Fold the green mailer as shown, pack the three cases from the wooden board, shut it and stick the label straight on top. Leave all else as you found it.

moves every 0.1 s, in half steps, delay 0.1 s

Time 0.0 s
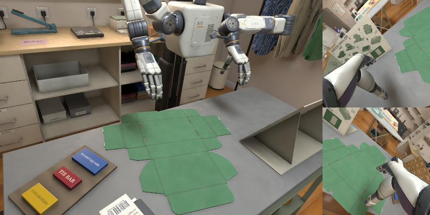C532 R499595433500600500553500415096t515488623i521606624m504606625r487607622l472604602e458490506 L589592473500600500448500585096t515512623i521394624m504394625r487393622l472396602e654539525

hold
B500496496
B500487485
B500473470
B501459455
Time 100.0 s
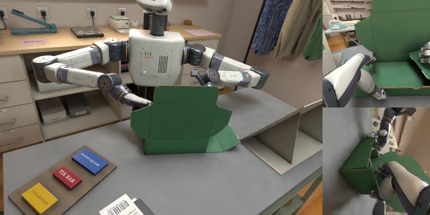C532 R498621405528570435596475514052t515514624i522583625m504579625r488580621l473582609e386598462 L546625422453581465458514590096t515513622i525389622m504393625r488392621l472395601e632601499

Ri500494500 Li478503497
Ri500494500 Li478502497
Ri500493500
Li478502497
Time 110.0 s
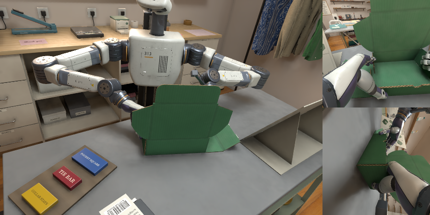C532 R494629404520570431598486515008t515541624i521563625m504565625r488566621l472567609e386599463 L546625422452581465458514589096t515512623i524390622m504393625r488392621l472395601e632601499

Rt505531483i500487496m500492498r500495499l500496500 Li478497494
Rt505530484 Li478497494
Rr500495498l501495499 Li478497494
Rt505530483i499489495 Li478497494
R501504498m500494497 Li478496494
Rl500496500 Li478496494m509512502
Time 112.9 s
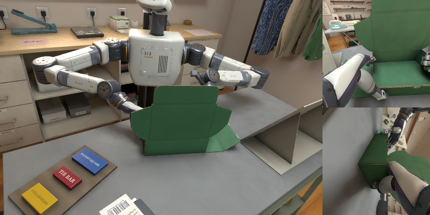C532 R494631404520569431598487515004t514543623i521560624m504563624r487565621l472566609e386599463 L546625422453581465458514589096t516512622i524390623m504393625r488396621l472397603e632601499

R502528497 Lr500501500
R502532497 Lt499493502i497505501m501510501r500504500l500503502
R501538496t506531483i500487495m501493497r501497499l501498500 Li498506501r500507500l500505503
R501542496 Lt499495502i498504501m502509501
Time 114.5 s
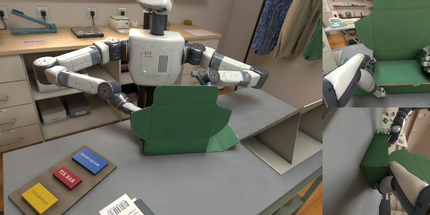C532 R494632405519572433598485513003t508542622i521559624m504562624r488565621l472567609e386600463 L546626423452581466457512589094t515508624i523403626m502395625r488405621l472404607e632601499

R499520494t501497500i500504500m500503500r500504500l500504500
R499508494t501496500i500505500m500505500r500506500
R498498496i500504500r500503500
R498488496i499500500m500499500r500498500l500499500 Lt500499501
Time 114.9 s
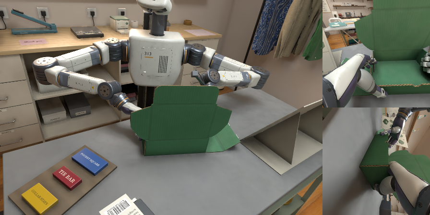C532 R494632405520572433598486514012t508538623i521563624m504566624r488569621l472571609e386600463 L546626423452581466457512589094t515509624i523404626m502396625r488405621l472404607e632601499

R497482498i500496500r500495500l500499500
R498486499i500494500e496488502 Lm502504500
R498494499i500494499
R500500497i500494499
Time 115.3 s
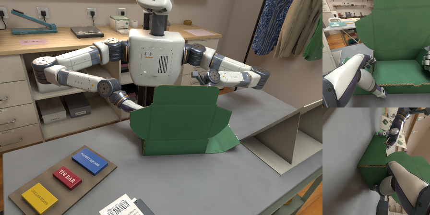C532 R494629404520570432598486515013t508536623i521563624m504565624r488565621l471570609e385599463 L546626422452581466457511589096t515510624i523402625m502395625r488405621l472404607e632601499

Rt507501502i500501501m500497501r500496501l501494500
Ri500504501
Rm500497501r500496500l501494500
Rt502505498i500497499m500499499r500498499l500495500
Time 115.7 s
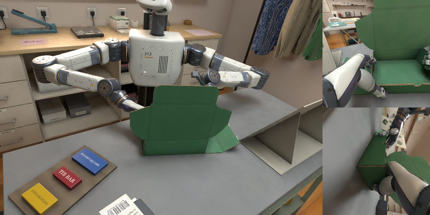C532 R494629404520570431598486515013t513536625i521564625m504563626r488563622l472565609e385598463 L546626422451581467457511590096t515510624i523402625m502395624r488405621l472404607e632601499

Rt502520492i499488497m500495498r500496499
Rt503532484i499481494m500492496r500495498
Rt504533482i499483494m500491496l501496499
Rt504532483m500492497r501494498l502494499
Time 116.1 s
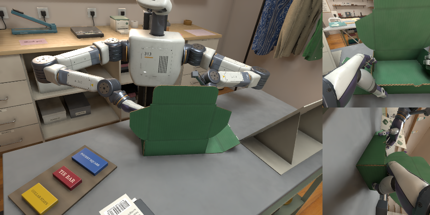C532 R494629404520570431598487515004t513540623i520558624m504560624r487562622l472563610e385598463 L546626422452581466457511590096t515510624i523402625m502395624r488405621l472404607e632601499

R501502498
hold
R501502498t504531483
hold
R500502500
hold
R501504498t503531483i500488495l502494498
R501504498
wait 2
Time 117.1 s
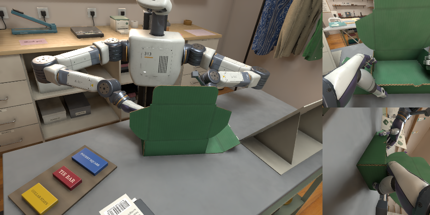C532 R494630404520569431598487515003t513540623i521557624m504559624r488561622l472562610e385598463 L546626422451581467457511590096t515510624i523401625m502395624r488405621l472404607e632601499

R501506498t502531484l502495499
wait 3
R501512498
R501518498
R500522497t501531484r500494498l503495499
R500526497
R500530497l505494498
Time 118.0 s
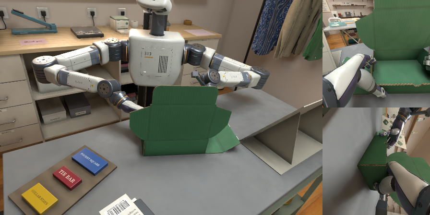C532 R494630404521569430598486515003t511540623i521557624m504560624r488561622l471563610e385599463 L546627422451581467457511590096t515509624i523401625m502395624r488405621l472404607e632601499

R501532496
R499536494t511531484i499485494r501495498l501497499
R499540494 Lt500504499i498493499m502498501r500490500l500493497
R499546494 Li498492499r500487500l500490495
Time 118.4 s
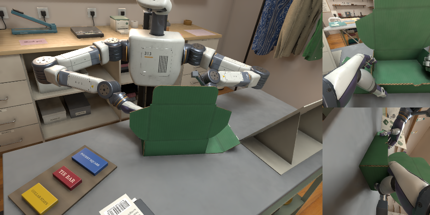C532 R494631405521569430598486515002t507541622i521557624m504560624r487561622l473563609e385600464 L546627423451581467457511590096t515509624i523401625m502394624r488405621l472404607e632601499

R499552494 Lt500503499i497497500m502500501r500490500l500492496
R497556493 Lt500502499i497495498m502501500r500495499l500495497
R499560492
R499564492 Li497495498m503502500
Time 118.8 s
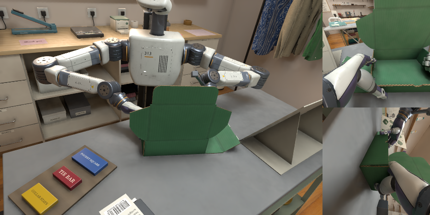C532 R494632405521569430598485514002t506541622i521557624m504560624r488562622l471564610e385600464 L546627423451581467457511589096t515513623i523396625m502391625r488393621l472395602e632601499

R497568493 Li496495498
hold
R497566490 Lm504504501
R497566490 Li496496498
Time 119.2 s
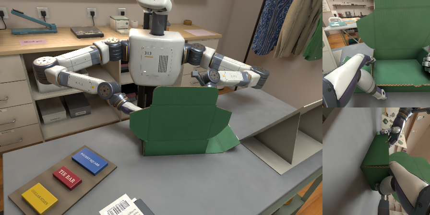C532 R494632405520570432598485513002t504540622i521557624m504559624r488561621l471564610e385601463 L546627423451581467457511589096t515513622i522394624m502390624r488392621l472395602e632601499

Lm505505502
Lm505506502
Li495496498m505506502
Li495495497m505506501
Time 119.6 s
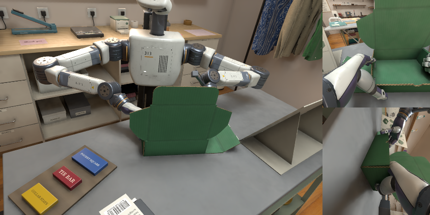C532 R494633405520570432598485513002t504540622i521557624m504559624r488561621l472564609e385601463 L546626423452581467457511589096t515513622i522394624m502391624r488392621l472395602e632601499

R497556490498496503500 L499494492t500503499i495489494m506503500r500497499l500497498
R497546490497496508500 L499472492i495488492m506503499
R499536492495496511500 L500452490500502500500i495487492
R499526492493498513500 L503446490500504497500i494489491m507505500l500497498
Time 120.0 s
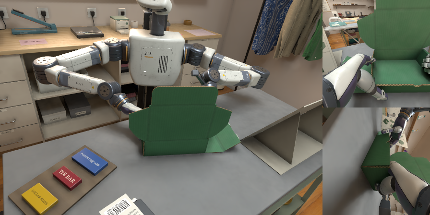C532 R494633405519571432598486514002t504541622i521557624m504559624r488561621l472563609e385600463 L546624423452581467457510589096t515515622i522392623m502388623r488390620l472394601e632600499

R502522494496498509500 L509452491499510494500t500487503i498504502m503515503r500513502l500510505
L517462493497516490500i499504504m503503501
R503522495499498504500 L523472495495524487500i499503503m502502500
L528480495494528481500t500506498i500507502r500512500l500511503
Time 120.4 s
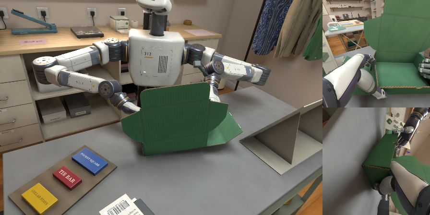C532 R493632405517570431598491515003t506540622i521558624m504559624r488559621l473560609e386599463 L547615422453583469462513592096t515508623i521394623m503392624r488399622l473403606e633596499

L531484495494532478500t501509497i500510501r500511500l500512502
L531488495495532477500i500512501m500499500r500511500l499505501
L530490497496532478500i500513500r500511500
L528488495495532477500t500503499i500513500r500505500l499501499
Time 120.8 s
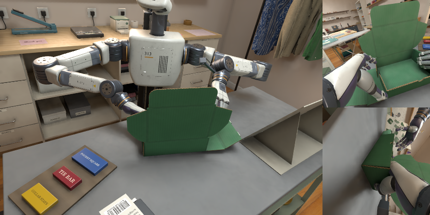C532 R494632405516570430599492515003t506540622i521558624m504559624r488560621l473560609e386599462 L553611423459588475484521597096t515514621i521404625m504388622r488412622l473417610e636593505

L530488497494532478500i500512500r500505500
L528490495494532478500t500487503i500505500m500505501r500487500l500489497
L530492497492530480500t500498502i500504500m500505503r500502500l500495500
L528496495491528481500t499491503m500512503l501503500
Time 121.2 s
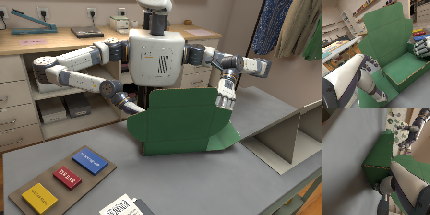C532 R494632405516570430599493515003t506540622i521558624m504559624r488560621l473560609e386599462 L560608423469593479512526596092t515511622i521419625m504390623r488413622l472411609e638591511

L530500497488528482500t500494501m500510502r500504499l501509501
L528504495486526485500t500491501m500511501r500503500
L528508495485526490500t500486500m500512500
L528512495484524491500t500487500m500512500
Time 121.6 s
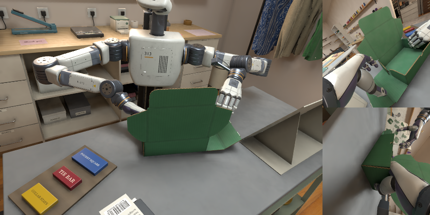C532 R494632405516570430599492515003t506540622i521558624m504559624r488560621l473561609e386599462 L566607423476594476533531589077t515503624i521420625m504402625r488418622l473418609e639591516

L528514495483524493500t500487500m500512500
L525516496482524494500t500494500m500512500
L525518496481522496500t500495500m500505500
L525518496479522495500t500496500m500505500
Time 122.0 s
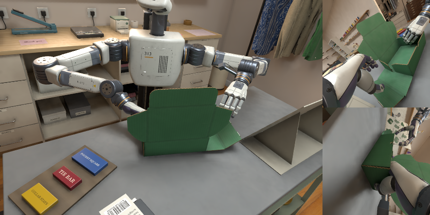C532 R494632405516570430599492515003t506540622i521558624m504559624r488560621l473561609e386599462 L571610422476592468549540578056t515490624i521420625m504418625r488420622l473418609e640593522

L528516495480522493500t500487499i500507499
L528516495482524494500t500498500i500501500
L526516494482524494500i500499500
L529516494479524495500
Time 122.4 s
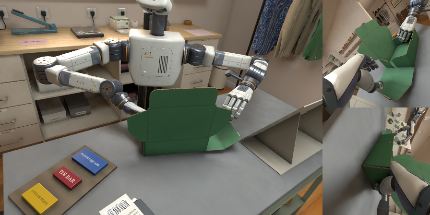C532 R494632405516570430599493515003t506540622i521558624m504559624r488560621l473561609e386599462 L576612422473588460561547563045t515482624i521424625m504421625r488420622l473418609e641594527

L528518495480522493500
L528518495480522493500
L526516494480524493500
L529516494479524495500
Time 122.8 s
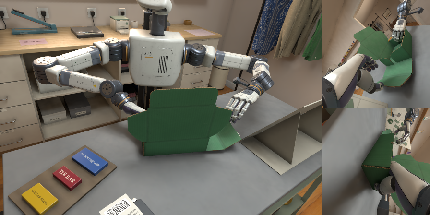C532 R494632405516570430599493515003t506540622i521558624m504559624r488560621l473561609e386599462 L582615421470583452572552546050t515486624i521421625m504421625r488420622l473418609e641595529

L521514495485518497500
L511508495492510497500
hold
hold
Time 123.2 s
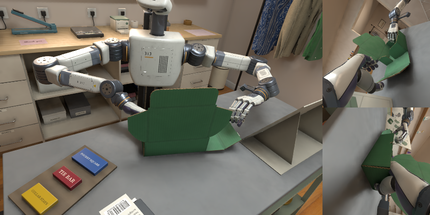C532 R494632405516570430599493515003t506540622i521558624m504559624r488560621l473561609e386599462 L585616421467579449577554534050t515486624i521421625m504421625r488420622l473418609e641596529

hold
hold
hold
L499504494
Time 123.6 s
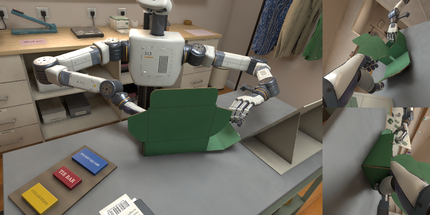C532 R494632405516570430599493515003t506540622i521558624m504559624r488560621l473561609e386599462 L585616421467579449577554534050t515486624i521421625m504421625r488420622l473418609e641596529

L500506493
hold
hold
hold
L490528500499498502500
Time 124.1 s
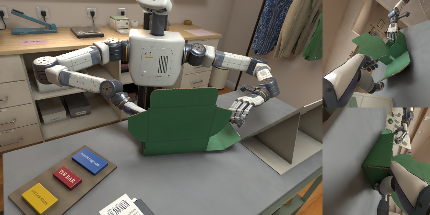C532 R494632405516570430599493515003t506540622i521558624m504559624r488560621l473561609e386599462 L585617420467579449577554534050t515486624i521421625m504421625r488420622l473418609e641596529

L482550502
L472560502
L467546498500498500500e499506492
L457534494e499502487
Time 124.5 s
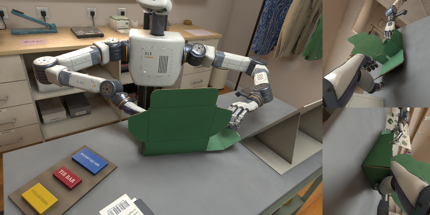C532 R494632405516570430599493515003t506540622i521558624m504559624r488560621l473561609e386599462 L580626421467579448576555534050t515486624i521421625m504421625r488420622l473418609e641598529

L451522489
L447518489
L449514488
L464500492
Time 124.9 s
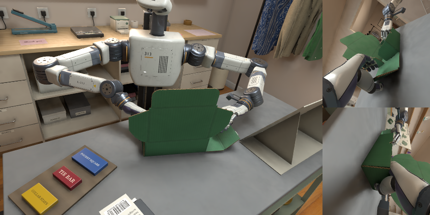C532 R494632405516570430599493515003t506540622i521557624m504559624r488560621l473561609e387599462 L571629420468579447576555535050t515486624i521421625m504421625r488420622l473418609e640599524

L480486493
L487478493t500498500
L489474495
L486470492t501495500
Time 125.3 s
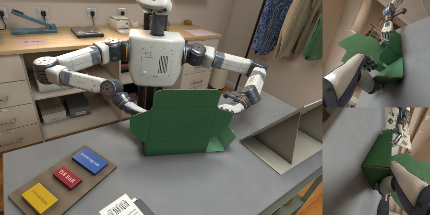C532 R494632405516570430599493515003t506540622i521557624m504559624r488560621l473561609e387599462 L568626419468579448576554535053t514489624i521421625m504421625r488420622l473418609e640599523

L483468493501500498500
L474464491502500497500t502494500
L467462491503500495500t502493500
L455462487506500492500t502492500
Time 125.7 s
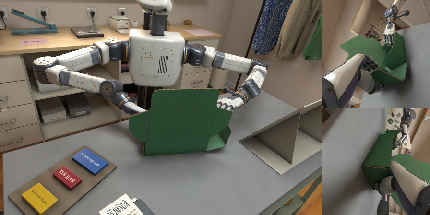C532 R494632405516570430599493515003t506540622i521558624m504559624r488560621l473561609e386599462 L564618419470580448578552535053t514489624i521421625m504421625r488420622l473418609e640596519

L446464486507500487500t503492500
L442470485507502483500t503492500
L445474488507502480500e483470441
L472474495501500478500
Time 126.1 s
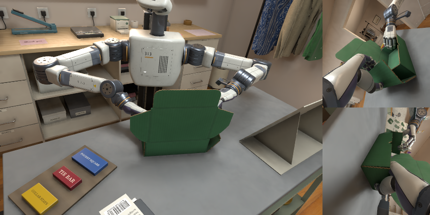C532 R494632405516570430599493515003t506540622i521557624m504559624r488560621l473561609e387599462 L554612417478585452583542537048t515484624i521421625m504421625r488420622l473418609e637592508

L508470503492502477500
L549470511485504477500t502498500
L577472513480506476500t502499500
L595482509480506480500t501501500
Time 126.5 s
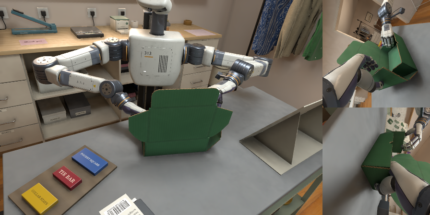C532 R494632405516570430599492515003t506540622i521558624m504559624r488560621l473561609e386599462 L561606419491583445590531532046t517482624i521421625m504421625r488420622l473418609e638589513

L599492502482508484500t500502500
L601502496484510488500t498504500
L600508495484510491500
L581522494486508492500
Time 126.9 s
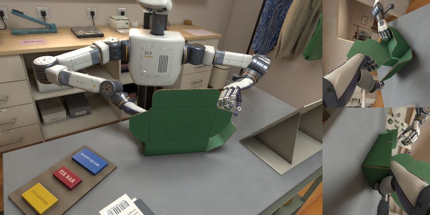C532 R494632405516570430599492515003t506540622i521558624m504559624r488560621l473561609e386599462 L581604419494576435594527522049t516485624i521421625m504421625r488420622l473418609e641590525

L559536493487506493500
L530548492492506494500
L509554491495504497500
L485544490497502498500
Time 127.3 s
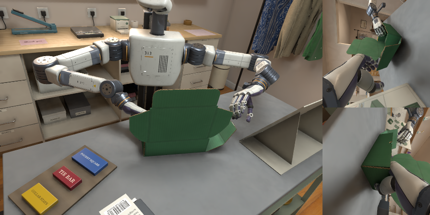C532 R494632405516570430599493515003t506540622i521558624m504559624r488560621l473561609e386599462 L589611419494572431595525517049t515485624i521421625m504421625r488420622l473418609e641591529

L471528489
L459508488
L452498488500502500500
L448492487
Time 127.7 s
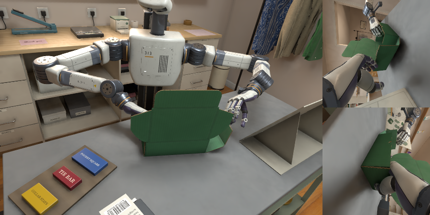C532 R494632405516570430599493515003t506540622i521557624m504559624r488560621l473562609e387599462 L582615417493571430596525516049t515485624i521421625m504421625r488420622l473418609e641593526

L448492487e498494469
L447492489
L448492487i501499501
L448496487
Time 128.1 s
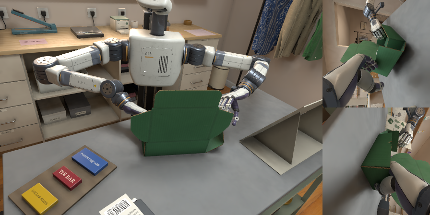C532 R494632405516570430599493515003t506540622i521557624m504559624r488560621l473562609e387599462 L572613415493571430596525515049t515485624i521421625m504421625r488420622l473418609e640592520

L448498487
L447502489
L447506489
L448510487i501498500
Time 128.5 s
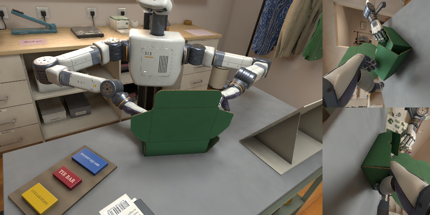C532 R494632405515570430599493515003t506540622i521557624m504559624r488560621l473562609e387599462 L561612414493571430596525515049t515485624i521422626m504421625r488420622l473418609e638592512

L449516488e490494463
L452522488
L455528490
L465538490
